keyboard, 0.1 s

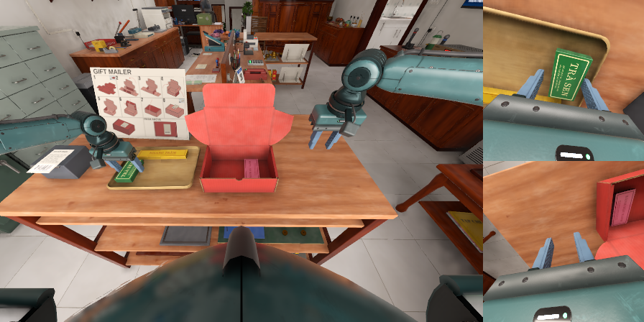R 234 306 370, -1 99 14, -100 -1 1, 40. L -420 452 404, 1 99 10, -100 0 1, 73. Base. Head 0 46. Camera 480, 0 71 70, 100 0 0

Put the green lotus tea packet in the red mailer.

L> f1
